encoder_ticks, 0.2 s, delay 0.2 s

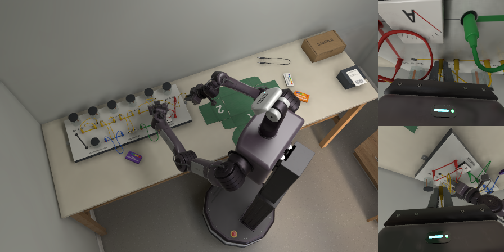R joints 26 24 -23 110 -74 -65 92, 560 -105 1045, 62 17 -77, -26 97 0, 11. L joints 46 2 -34 45 -34 -34 28, 719 -6 913, 52 -38 -77, 60 80 1, 11. Torso joints 837. Base. Camera -57 656 2612, 28 -35 -89, -78 -62 0
2349,2322,1783,3297,1205,1314,3090,11,2573,2076,1659,2557,1665,1657,2367,11,837,0,0,2048

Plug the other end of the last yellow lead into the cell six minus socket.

2349,2323,1782,3295,1208,1315,3088,6,2574,2076,1661,2558,1661,1654,2368,26,837,0,0,2048
